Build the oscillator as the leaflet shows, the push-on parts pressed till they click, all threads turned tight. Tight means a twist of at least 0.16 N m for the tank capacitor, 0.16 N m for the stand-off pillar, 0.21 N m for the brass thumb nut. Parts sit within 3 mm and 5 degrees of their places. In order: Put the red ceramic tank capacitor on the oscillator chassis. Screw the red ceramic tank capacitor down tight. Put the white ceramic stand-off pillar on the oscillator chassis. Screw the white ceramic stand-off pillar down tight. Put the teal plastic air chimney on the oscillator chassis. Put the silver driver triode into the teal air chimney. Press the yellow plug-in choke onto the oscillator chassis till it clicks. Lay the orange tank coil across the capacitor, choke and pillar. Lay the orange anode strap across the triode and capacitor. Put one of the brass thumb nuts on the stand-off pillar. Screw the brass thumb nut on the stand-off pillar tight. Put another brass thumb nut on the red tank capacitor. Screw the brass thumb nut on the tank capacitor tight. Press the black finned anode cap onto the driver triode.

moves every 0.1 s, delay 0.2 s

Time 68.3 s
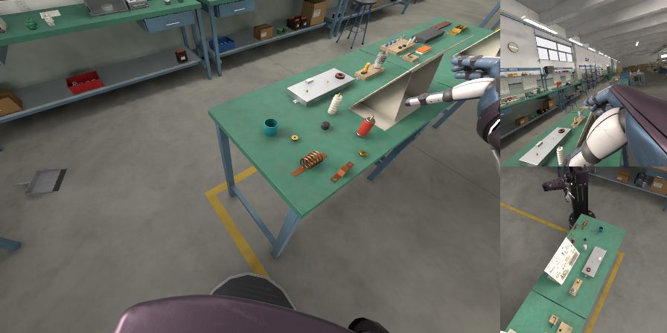C553 R584542325471549582576460551080t513490603i518589604m503590605r489590602l476588586e628552233 E511554

B514569457
B515571455
B515571455
B516573454
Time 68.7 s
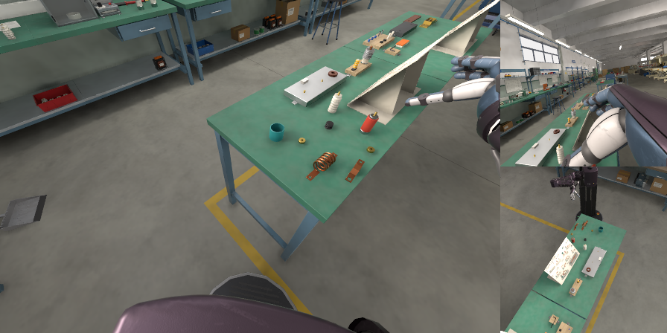C553 R585542325471549582576460551080t513490603i518589604m503590605r489590602l476588586e628552233 E511554

B516572454
B516573454
B515573454
B515573454
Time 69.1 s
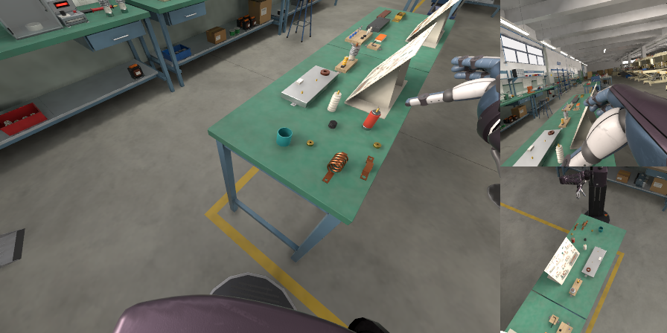C553 R585542325471549582576460551080t513490603i518589604m503590605r489590602l476588586e628552233 E511554

B515572454
B515570456
B514569457
B514568457
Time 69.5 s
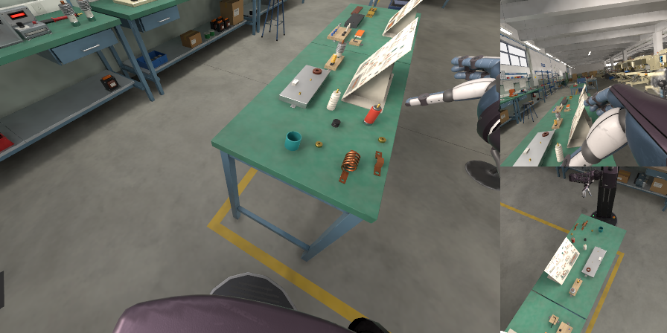C553 R585542325471549582576460551080t513490603i518589604m503590605r489590602l476588586e629552233 E511554

B514567457
B513564459
B513562461
B512559463
